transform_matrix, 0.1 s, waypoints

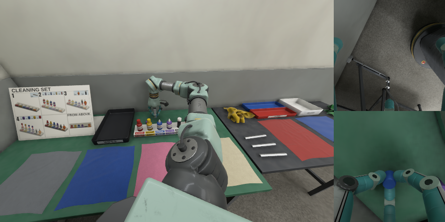R 363 -651 27, 0 0 -100, 55 83 0, 14, tips 0 -14 146, 13 8 146, -13 8 146. L 524 330 238, 0 0 -100, 0 -100 0, 142, tips 0 82 147, 71 -41 147, -71 -41 147. Base. Head -69 35. Camera 56 -84 521, 29 -76 -58, -93 -36 0
right matrix: -0.832 0.555 0.001 0.363 0.555 0.832 0.001 -0.651 -0.001 0.002 -1.000 0.027; gripper: 0.014; thumb: 0.000 -0.014 0.146; index: 0.013 0.008 0.146; middle: -0.013 0.008 0.146
left matrix: 1.000 0.000 -0.002 0.524 0.000 -1.000 0.000 0.330 -0.002 0.000 -1.000 0.238; gripper: 0.142; thumb: 0.000 0.082 0.147; index: 0.071 -0.041 0.147; middle: -0.071 -0.041 0.147
base: 0.000 0.000 0.000
head: -1.202 0.620

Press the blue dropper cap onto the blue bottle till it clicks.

right matrix: -0.832 0.555 0.003 0.358 0.555 0.832 0.003 -0.646 -0.001 0.004 -1.000 0.070; gripper: 0.000; thumb: 0.000 0.003 0.136; index: -0.009 -0.005 0.131; middle: 0.009 -0.006 0.131
left matrix: 1.000 0.000 0.000 0.524 0.000 -1.000 -0.001 0.330 0.000 0.001 -1.000 0.238
head: -1.201 0.620
